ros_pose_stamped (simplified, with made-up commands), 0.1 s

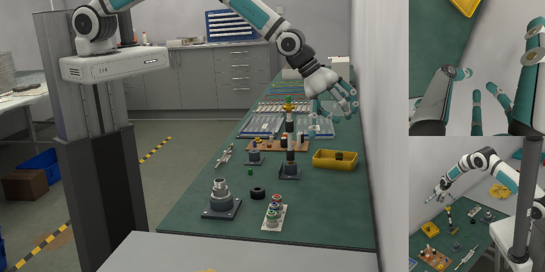R 775 352 220, 50 25 -83, 86 -4 51, 39, tips 0 -27 147, 112 -36 129, 16 22 147, -16 22 146, -112 -36 130. Base. Camera 1376 -653 553, -74 60 -31, 66 75 -9
pose: {position: {x: 0.7753, y: 0.3516, z: 0.2197}, orientation: {x: 0.665, y: 0.687, z: 0.276, w: 0.099}}
gripper: {position: 0.0389}
thumb: {thumb_x: 0.0000, thumb_y: -0.0273, thumb_z: 0.1465}
index: {index_x: 0.1123, index_y: -0.0364, index_z: 0.1293}
middle: {middle_x: 0.0164, middle_y: 0.0222, middle_z: 0.1468}
ring: {ring_x: -0.0163, ring_y: 0.0220, ring_z: 0.1465}
little: {little_x: -0.1123, little_y: -0.0364, little_z: 0.1297}
base: {forward: 0.0000, left: 0.0000, turn_left: 0.000}

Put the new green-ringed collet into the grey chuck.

pose: {position: {x: 0.7894, y: 0.3006, z: 0.2211}, orientation: {x: 0.691, y: 0.665, z: 0.264, w: 0.103}}
gripper: {position: 0.0391}
thumb: {thumb_x: 0.0000, thumb_y: -0.0270, thumb_z: 0.1468}
index: {index_x: 0.1119, index_y: -0.0367, index_z: 0.1295}
middle: {middle_x: 0.0165, middle_y: 0.0225, middle_z: 0.1470}
ring: {ring_x: -0.0162, ring_y: 0.0216, ring_z: 0.1468}
little: {little_x: -0.1127, little_y: -0.0364, little_z: 0.1294}
